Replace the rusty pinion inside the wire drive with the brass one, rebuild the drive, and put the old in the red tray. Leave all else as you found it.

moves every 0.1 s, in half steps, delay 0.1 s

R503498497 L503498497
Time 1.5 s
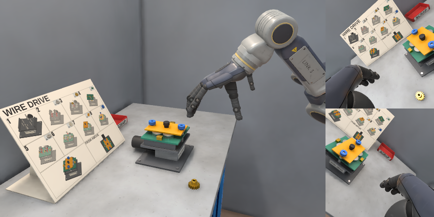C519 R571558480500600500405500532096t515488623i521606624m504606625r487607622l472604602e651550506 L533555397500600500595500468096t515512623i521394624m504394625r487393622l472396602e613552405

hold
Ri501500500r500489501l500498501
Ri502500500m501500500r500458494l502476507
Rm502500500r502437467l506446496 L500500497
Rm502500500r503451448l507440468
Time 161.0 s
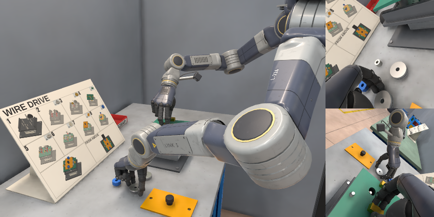C519 R503588461497600494465494407009t515535624i523558625m505558625r490543556l478542551e579541527 L479618407500600500556500417046t514483624i523423626m506423625r490460566l478461560e537541326

hold
hold
R502496501t502521492
R503496500
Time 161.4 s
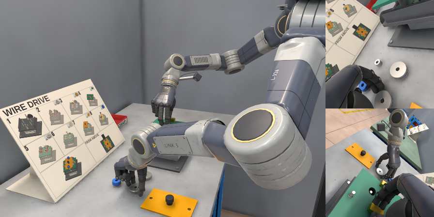C519 R503588461497600494465494407009t515535624i523558625m505558625r490543556l478542551e579542527 L479618407500600500556500417046t514483624i523423626m506423625r490460566l478461560e537541326

hold
R504496498
hold
hold
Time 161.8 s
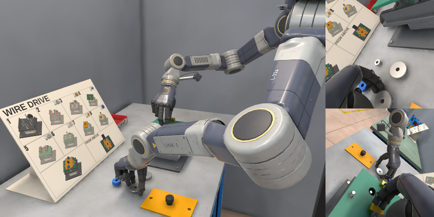C519 R504588461497600494465494407009t515535624i523558625m505558625r490543556l478542551e579542527 L479618407500600500556500417046t514483624i523423626m506423625r490460566l478461560e537541326

hold
R502506501
R502516501
R503520500
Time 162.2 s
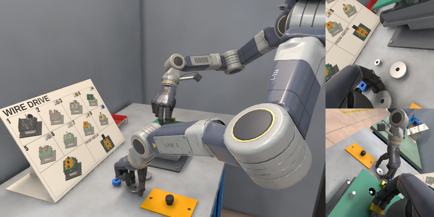C519 R503590461497600494465494407009t515535624i523558625m505558625r490543556l478542551e579543526 L479618407500600500556500417046t514483624i523423626m506423625r490460566l478461560e537541326

R503518500
R503510500
hold
hold
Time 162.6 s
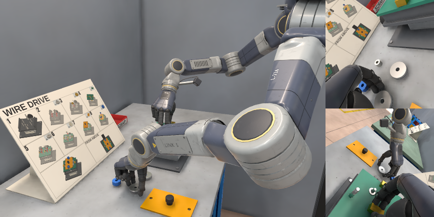C519 R504593461497600494465493407008t515535624i523558625m505558625r490543556l478542551e579544525 L479618407500600500556500417046t514483624i523423626m506423625r490460566l478461560e537540326

hold
R503502500t501511497i499494498m500495498 Lt501495500i500505500m500505500
Rt499500500i500500501m500499500e496494502
Rt500499500i500502500m500502500 Lt500495500i500505500m500505500
R502502501t500498500i500503500m500503500 Lt500496500i500505500m500505500
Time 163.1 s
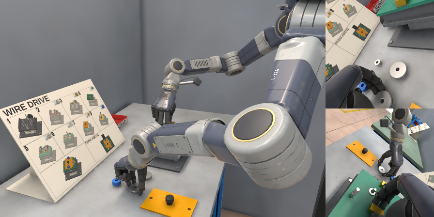C519 R504593461497600494465494407012t515533624i523559626m505559625r490543556l478542551e579543526 L479618407500600500556500417036t515479624i523428626m506428625r490460566l478461560e537540326

R502494501t500497500i500504500m500504500 Lt500496500i500505500m500505500
R503484500500498500500t500495500i500505500m500504500r500499502l500499501 Lt500501500i500501500m500501500
R503462500m500503500r500498504l501498505 Lt501492499i500504499m500503499r500500499l501500499
R503446503500502500500t500498500m501502500r500499503l500499503 Lt501482496i499508498m500507497r500500497l501500497
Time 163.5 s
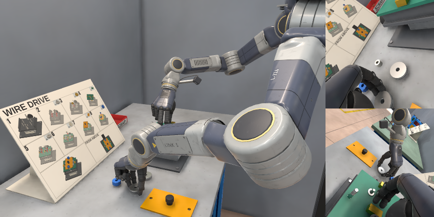C519 R503587461497600494465494406021t515528624i523565626m505564625r490541559l478540554e578542526 L479618407500600500556500417033t515478624i524430626m506430625r490460565l479461559e537540326

R509440515500508500500r500499506l501498503 Lt502476493i499511497m500510496
R513444529500514500500l501498503e515476525 Lt502478494r500500497l501500497
R518464548501522498500m500501500r500499505e534484531 Lt502477494i499513497m499511497r500500497
R521488563501530498500r500500502e551498529 L502494501t502478494l501500498
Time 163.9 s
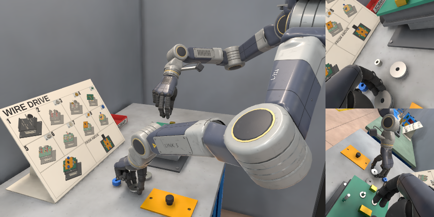C519 R506578469497600495453495412022t515528624i523565626m506565625r490540565l479538557e583537532 L479618407500600500556500417030t515476624i524431625m506431625r490460561l479461556e537540326

R524498569501534498500r500500502l500500501e559506525 L503484500r500500497l500500498
R524500569501534498500l500500501e559506522 L503470500
R524500569501534498500e557504518 L503444500r500499497l500500498
R524500566501534496500l500501501e555502514 L502418501
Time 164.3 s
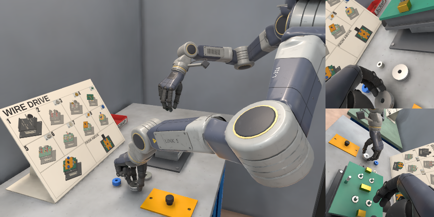C519 R510578482497600497434496425023t515528624i523565626m506566625r490540566l479538558e597539537 L479611407500600500556500417030t515476624i525431626m506431625r490460559l479461553e537538324

R524498566501534496500e554502510 L503404505500498500500
R522500567501534498500e552502509 L508402512500496500500r500499499l500499499
R524502569501534498500 L518406528500490500500
R524506569503534497500 L529414544500486500500
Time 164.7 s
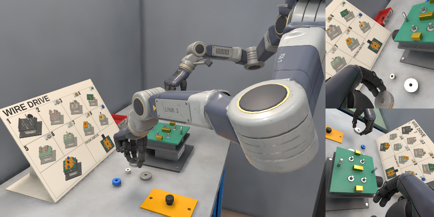C519 R515578497498600498416497445023t515528624i523565626m506566625r490540566l479539559e609540539 L481590410500600500559500420030t515476624i525431626m506431625r490459557l478460552e535529321

R524520569503534497500 L538432562500480500500r499499499l500499499
R521538566501532498500 L545454575500474500500e456512547
R517562558503528500500 L550474585500470500500e450526565
R516580547503524500500 L553488587500470500500e449536585
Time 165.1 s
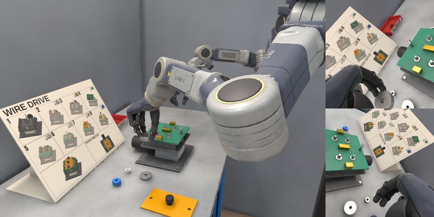C519 R520589513499600500405499469023t515528624i523565626m506566625r490540566l479539559e620544536 L492579428499600500575500434030t515476624i525431626m506431625r490458556l478459551e526532330

R512588530501516498500 L554496588501468498500e450538599
R509588518501508498500 L553498587501468498500e454534610
R505574507 L552510581500472500500e466532611
R503552500502502501500 L546522571500476500500e481528603
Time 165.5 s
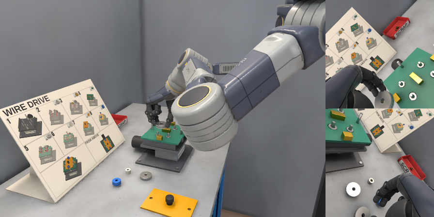C519 R521607517500600500403500475023t515528624i523565626m506566625r490540566l479539559e623551530 L503581447500600500588500452030t515476624i525431626m506431625r490458556l478459551e517540353

R503526500 L528534541500484500500e498524560
R501508498 L511542512e509518518
L503528497
hold
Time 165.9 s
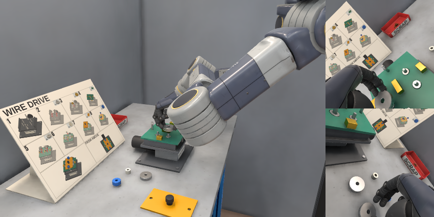C519 R521610517500600500403500476023t515528624i523565626m506566625r490540566l479539559e623552529 L505587451500600500590500457030t515476624i525431626m506431625r490458556l478459551e517544361

L500500497
hold
R503498500
Li497513496m501510496r500499499
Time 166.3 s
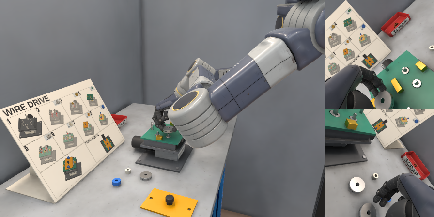C519 R521609517500600500403500476023t515528624i523565626m506566625r490540566l479539559e623552529 L505588451500600500590500456030t515476624i525431626m506431625r490458556l478459551e517544361

hold
L501498496
hold
hold
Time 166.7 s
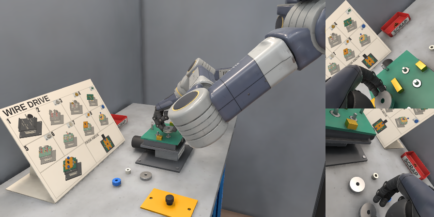C519 R521609517500600500403500476023t515528624i523565626m506566625r490540566l479539559e624552529 L505587450500600500590500456030t515477624i524431625m507431625r490457556l478459551e518544361

hold
R503518497t500492500i500509500m500508500 L501500498
R503536497t500488500i500512500m500512500 L501504498502500501500
R503538497 L503508497
R501530498500500500500 L503508497
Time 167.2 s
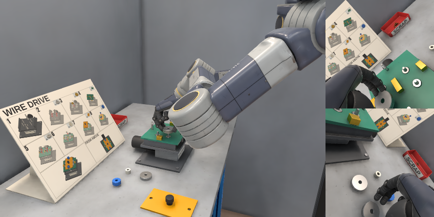C519 R521615517500600500403500476041t515519624i523575626m506575625r490540566l479539559e623554527 L505588450500600500590500456030t515477624i524431625m507431625r490457556l478459551e518544360

R501516498 L501508498
L501508498
L501506498
R501498498
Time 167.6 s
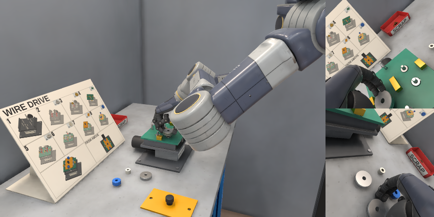C519 R521618517500600500403500476046t515516624i523577626m506578625r490540566l479539559e623555526 L505591450500600500590500456030t515477624i524431625m507431625r490457556l478459551e519545360

hold
hold
Lt503477493m500509497
hold
R501498496
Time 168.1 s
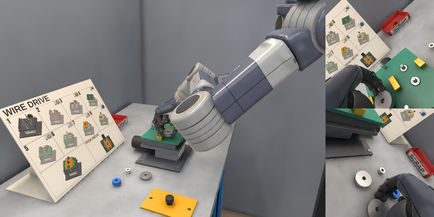C519 R521618517500600500403500476046t515516624i523577626m506578625r490540566l479539559e623555526 L505591450500600500590500456030t516477624i524431625m507431625r490457556l478459551e519545360

hold
hold
hold
L501506498
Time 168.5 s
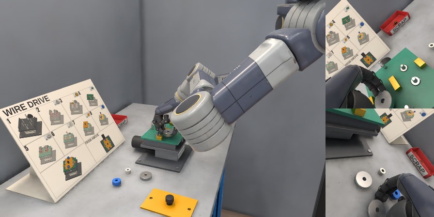C519 R521618516500600500403500476046t515516624i523577626m506578625r490540566l479539559e623555526 L505591450500600500590500456030t516477624i524431625m507431625r490457556l478459551e519545360

L501514498
L501512498
hold
hold
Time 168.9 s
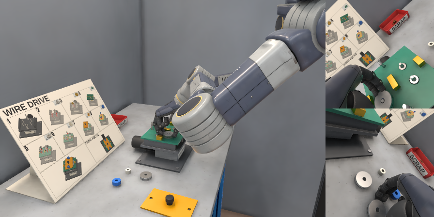C519 R521618516500600500403500476046t515516624i523577626m506578625r490540566l479539559e623555526 L505593450500600501590501456030t516477624i524431625m507431625r490457556l478459551e520546360

Rt500505500i500494500m500495500 Lt501488498i499506499m500505499
Lt500501500i500501500m500501500
R502500501t500505500i500494499m500495500 Lt500502500i500499500m500499500
Rt500504500i500494500m500495500 Lt500502500i500497500m500497500
Rt500504500i500495500m500495500 L503492500t500501500
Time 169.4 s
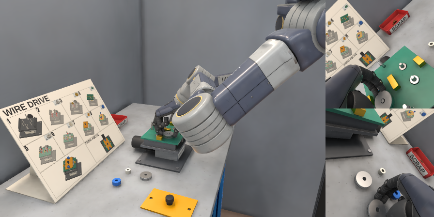C519 R521618517500600500403500476036t515521624i523571625m506572625r490540566l479539559e623555526 L505593450500600500590501456034t516479624i524429625m507430625r490457556l478459551e520546360

Rt500499500i500501500m500495500 L504482498t500501500
Rt501505499i500497499m500499499 L501462498e486484504
Rt501514497i499493498m500496498r500500497l500500498e496496507 L500446497m500499500r500502502l500501502e481476505
Rt502518496i499491498m500494498l501500497 L496440489500508500500r500501503l500501503
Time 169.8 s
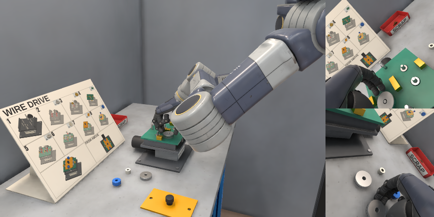C519 R521618517500600500403500476033t515522624i524569625m506569625r490540566l478539559e623555527 L505585450499600501590501456037t515480624i524427626m507428625r490458556l478459551e517543360

Rr500500497 L488444480500516500500t500499500m500499500r500500505l501503504
R503496497t501516497i499491498m500493498r500500497l501501498 L478464467500524500500r500501506l501501505
R503492497r500500497l501501498 L473488457498530499500r500501503
R500484497i499490498r500500497l500500498 L470500452498532499500r500500502l500499503e517472426
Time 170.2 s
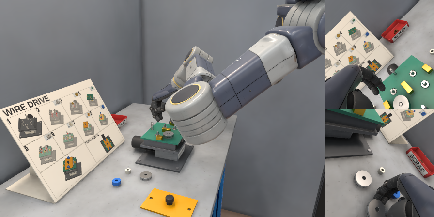C519 R522618517500600500403500476031t515523624i524569625m506569625r490540562l479540556e623554527 L501578445500600500583500444037t516480624i524427626m507427625r490459562l478461557e517538350

R501472498r500500497l500500498 L470500452500534500500r500500502l500500502e520468428
R501446498 L471502453500534500500i500499500r500501503e523472434
R501418498t502518496m499492498r500501497l500501498 L471508453500534500500r500500502e523472444
R502404494500502500500t502520495i498489497m499491497 L468522453500534500500r500500502l501500501e522474451
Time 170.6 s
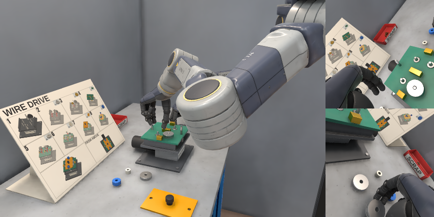C519 R521609517500600500403500476031t515523624i524569626m506569625r490540559l479540553e624551530 L494578435500600500566500425037t516479624i524427626m507427625r490460565l478461559e522531335

R499400486500504500500t502522494i498488497m500490497l500501498 L470536455500532500500r500500501
R494406469500508500500r499501499 L473560460500528500500
R492416450498514499500l500501499 L478580467502524501500
R489434429498522499500r499501499 L486590476502516501500
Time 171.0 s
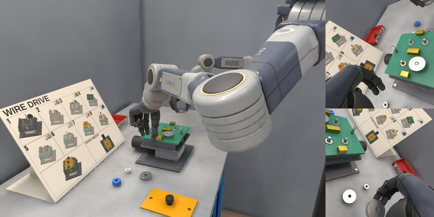C519 R520588512500600500402500480031t515523624i524569626m506568625r490541557l478541551e621547534 L487589426500600500547500412037t516479624i524426626m507427625r490460566l479461560e527531330

R484452415500526500500e439506499 L494588485500510500500e510528510
R482472405500528500500e426514486 L499572494e503524513
R481488400500530500500e416522473 L501552498e503522513
R483496398500532500500e409524462 L501528498
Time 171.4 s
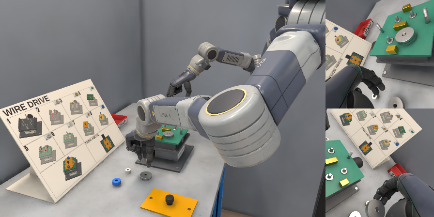C519 R516579493500600500400500500031t515523624i524569626m506568625r490542556l478542551e605550531 L486607424500600500541500409037t516479624i524426626m507427625r490460566l479461560e528537332

R483500401500532500500e406520454
R483510406500530500500e412518446
R486520416500526500500e428516446
R493534448500514500500e468516463
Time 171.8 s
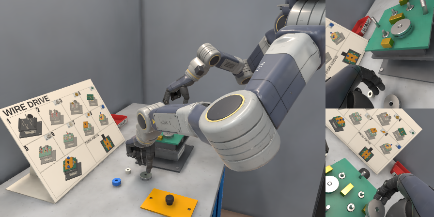C519 R512581472500600500403500523031t515523624i524569626m506568625r490542556l478542551e587554520 L486609423500600500541500409037t516479624i524426626m507427625r490460566l479461560e529537332

R500542484e504516485
R504528501e513510497
R503508503e504502501
hold
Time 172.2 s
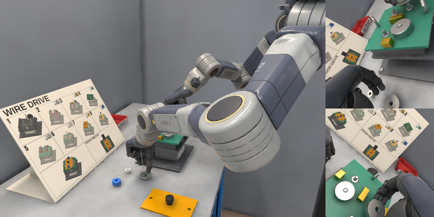C519 R511587467500600500404500527031t515523624i524569626m506568625r490542556l478542551e587556518 L486609423500600500541500409037t516479624i524426626m507427625r490460566l479461560e529537332

hold
R502500501499500502500 L501520498t499504500i500496500m500496500
R502504504497500503500 L503540500
R503506505 L504540501
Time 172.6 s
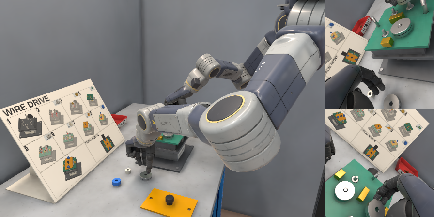C519 R511588468499600499404500527031t515523624i524569626m506568625r490542556l478542551e589557518 L486614423500600500541500409043t515482624i524423626m507424625r490460566l479461560e529539333

R503508503 L504530501
R503510500 L503516500t500501500
R503508500
R502504501
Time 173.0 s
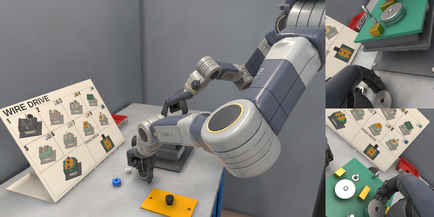C519 R511590468499600499404500527031t515523624i524569626m506568625r490542556l478542551e590557518 L486618423500600500541500409045t515484624i524423626m507423625r490460566l479461560e530541334

hold
hold
R503498500
hold
hold
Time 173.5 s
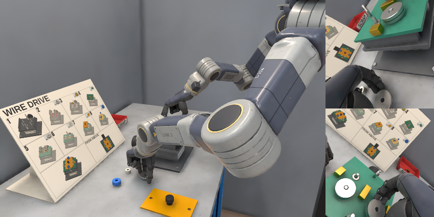C519 R511591468499600499404500527031t515523624i524569626m506568625r490542556l478542551e590558518 L486618423500600500541500409046t515484624i524423626m507423625r490460566l479461560e530541334

L503498503
hold
hold
hold
R503508500
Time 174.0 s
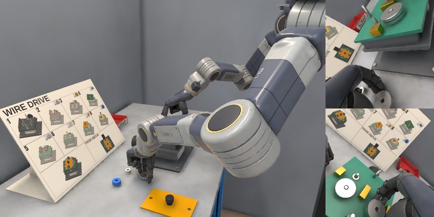C519 R511591468499600499404500527031t515523624i524569626m506568625r490542556l478542551e590558518 L486618424500600500541500409046t515484624i524423626m507423625r490460566l479461560e530541334

R504516501
R503512500
hold
hold
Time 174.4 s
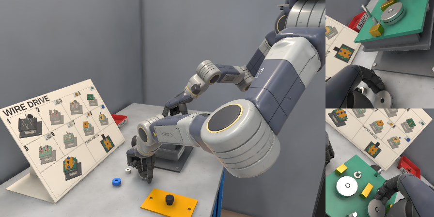C519 R512593468499600499404499527030t515523624i524569626m506568625r490542556l478542551e591558517 L486618424500600500541500409046t515484624i524423626m507423625r490460566l479461560e530541334

R502500501t502517496i499490497m500493497r500501500 Lt500496500i500505500m500504500
R502500501500502500500t501506499i500497499m500497499 Lt500495500m500505500
Rt500499500i500501500m500501500r500499500 L503500500t500495500i500506500m500505500
Rt500498500i500502500m500502500r500499500 Lt500496500i500506500m500505500
R503492500500498500500t500497500i499503500m500503500 Lt500496500i500506500m500505500
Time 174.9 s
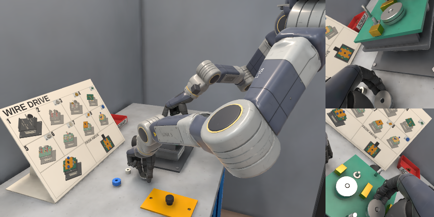C519 R511593468499600499404499528034t515521624i524570626m506569625r490542556l478542551e591558517 L486618423500600500541500409035t515479624i524428626m507428625r490460566l479461560e530542334

R503482500m500503500 Lt500499500i500501500m500501500
R502462501t500499500e481486508 Lt501490498i499504499m499503499r500500499l500500499
R502446501t500501500i500502500m500502500r500499502l500499501e476480511 Lt502481495i499508497m499507497r500500497l500500497
R504440511500494500500i500501500m500501500r500499506l501498505e483476517 Lt502476493i499511497m499510496l501500497
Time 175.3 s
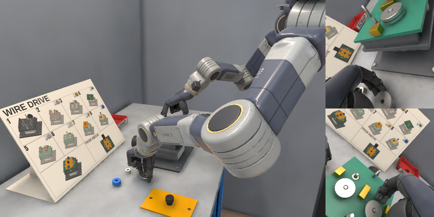C519 R511585468499600499404499527039t515519624i523573625m506573625r490541557l478542551e588556519 L486618423500600500541500409032t515477624i524430625m506430625r490460565l479461559e530542334

R505444522500486500500r500499505l500498504 Lt502478494r500500497
R507466539500476500500l501498504 L503496503t502478494i498513497m500511497r500500497l501499497
R507488552501470498500r500500502l500499504 L503494503
R507498558500466500500r500500502 L502484501r500500497l500500498
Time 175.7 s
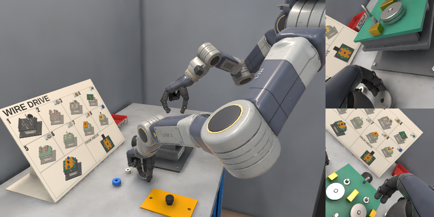C519 R512578474500600499401500514038t515520624i523574625m506573625r490540562l478539556e593552526 L486618423500600500541500409030t515476624i524430625m506431625r490460561l479460555e530542334

R507500555500466500500r500500502l501500502 L501470498r500499497l500500498
R508502553500466500500r500500502l501500502e546476535 L501444498
R507508555500466500500r500500502e545474534 L502418501t501478494r500499498l500499498e485462483
R507520558502468501500r500500502e544480523 L503404505e481454485
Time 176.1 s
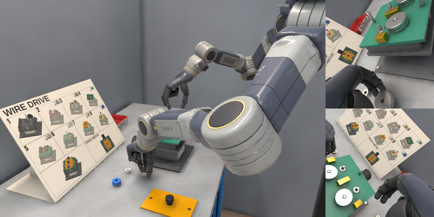C519 R513579488500600499401500484038t515520624i523574625m506573625r490540565l479539560e604547533 L486606424500600500541500409030t515477624i524431625m506431625r490459558l479460553e529536331

R507536555502468501500 L507400513500502500500r500499498e478454492
R506562546500470500500 L513406529e472460506
R505582538500476500500 L518416548r499499499l500499499e464466522
R505590525500484500500 L524434569e455476543
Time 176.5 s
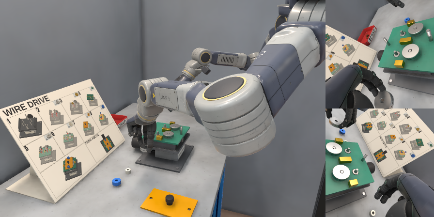C519 R514589498500600500406500465038t515520624i523574625m506573625r490540566l479539560e612546534 L488588428500600500541500409030t515477624i524431625m506431625r490458557l478459552e523528332

R503588515500490500500 L530454584e451486560
R503572505 L532472591e453496573
R504552501 L534486595500502500500e457502584
R503526500 L535496596e464506589
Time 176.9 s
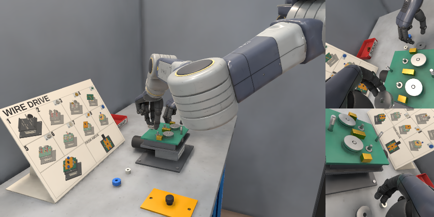C519 R515607501500600500409500459038t515520624i523574625m506573625r490540566l479539560e613551531 L494579447500600500540500408030t515477624i524431625m506431625r490458556l478458551e513526348

L534500595e471506590
L532508588e479508586
R501498498 L529520578e488514578
L519534546e500520547
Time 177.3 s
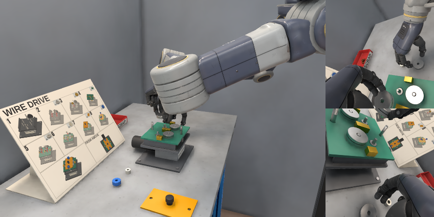C519 R515609501500600500409500459038t515520624i523574625m506573625r490540566l479539560e613552530 L501581467500600499540499408030t515477624i524431625m506431625r490458556l478458551e508528367

L507542513e507522516
L500528497
L499508494502502501500
L501498496
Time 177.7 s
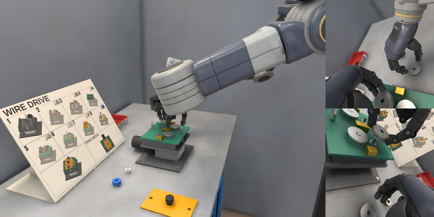C519 R515609501500600500409500459038t515520624i523574625m506573625r490540566l479539560e613551530 L502587472500600500539500408030t515476624i524431625m506431625r490458556l478458551e509531369

hold
R503502500t500496500i500504500m500504500
R503520500 L501502498
R503538500 L501504496
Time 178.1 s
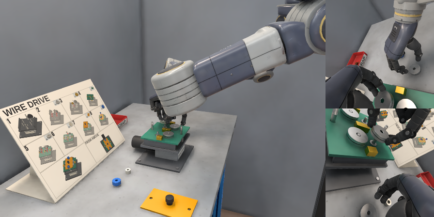C519 R515611501500600500409500460044t515518624i523577626m506576625r490540566l479539560e613552530 L502588472500600500539500408030t515477624i524431625m506431625r490458556l478458551e509531369

R501538498 L501506496
R503530497 L501508498
R501516498 L501508498
L501508498
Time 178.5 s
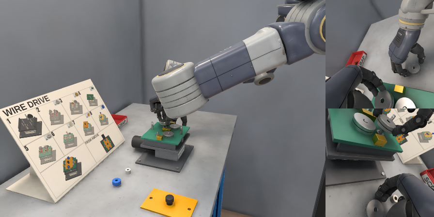C519 R515618501500600500409500460046t515517624i523577626m506577625r490540566l479539560e613554528 L502590471500600500539500408030t515477624i524431625m506431625r490458556l478458551e509532368

hold
R503498497
hold
hold
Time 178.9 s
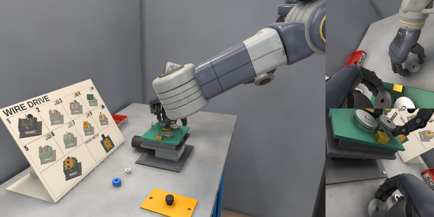C519 R515618501500600500409500460046t515516624i523577626m506577625r490540566l479539560e613554528 L502591471500600500539500408030t515477624i524431625m506431625r490458556l478458551e510533368

hold
hold
L503498497
R500498497
hold
R501498498
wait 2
L503508497
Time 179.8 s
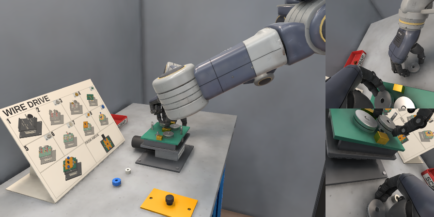C519 R515618501500600500409500460046t515516624i523577626m506577625r490540566l479539560e613554528 L502591471500600500539500408030t515476624i524431625m506431625r490458556l478458551e510533368

L503516497
L503512497
hold
hold
